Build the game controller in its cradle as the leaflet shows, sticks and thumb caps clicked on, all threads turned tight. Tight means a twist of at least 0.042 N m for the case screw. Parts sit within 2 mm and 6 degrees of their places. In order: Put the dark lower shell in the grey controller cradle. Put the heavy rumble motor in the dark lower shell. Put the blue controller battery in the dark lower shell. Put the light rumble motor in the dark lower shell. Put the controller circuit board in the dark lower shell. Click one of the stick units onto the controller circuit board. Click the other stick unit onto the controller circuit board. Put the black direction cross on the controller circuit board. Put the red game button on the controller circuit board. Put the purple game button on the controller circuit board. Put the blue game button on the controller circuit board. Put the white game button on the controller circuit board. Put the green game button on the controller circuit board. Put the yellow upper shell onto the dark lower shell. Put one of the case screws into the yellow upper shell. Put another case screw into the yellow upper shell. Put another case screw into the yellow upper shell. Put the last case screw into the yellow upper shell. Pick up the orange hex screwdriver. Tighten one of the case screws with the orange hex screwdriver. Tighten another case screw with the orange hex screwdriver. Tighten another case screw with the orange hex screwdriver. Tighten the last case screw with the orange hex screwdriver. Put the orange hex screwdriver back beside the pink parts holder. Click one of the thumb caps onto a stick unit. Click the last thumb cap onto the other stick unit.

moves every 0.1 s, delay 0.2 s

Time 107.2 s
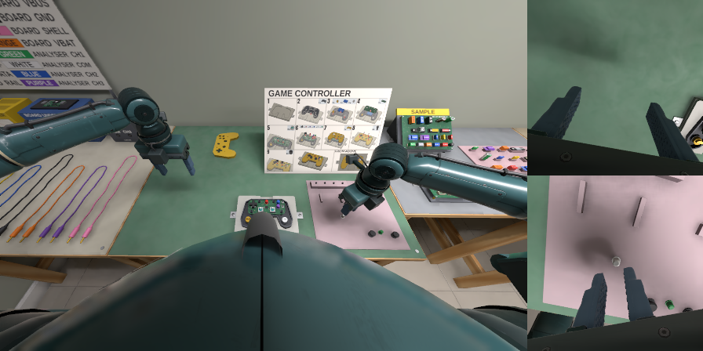C551 R564623315500600499589500546021e625557274 L435606337500600500600500501075e381548284 E500552

hold
hold
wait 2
R500506500500500500495
R500512500
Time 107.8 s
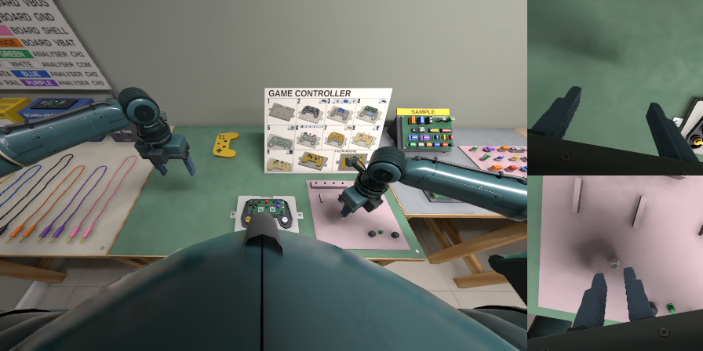C551 R564625315500600499589500546021e625558273 L435606337500600500600500500075e382548283 E500552

R501514500e499500502
R500514500e499501502
R500511501
R500509500
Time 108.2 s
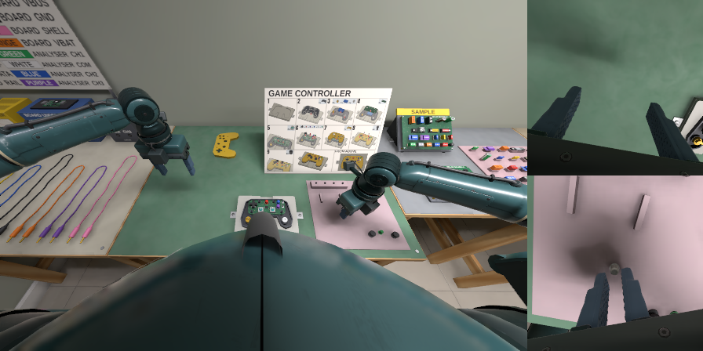C551 R564630315500600499589500546016e625558274 L435606337500600500600500500075e382548283 E500552

hold
hold
hold
R500500500500500500492
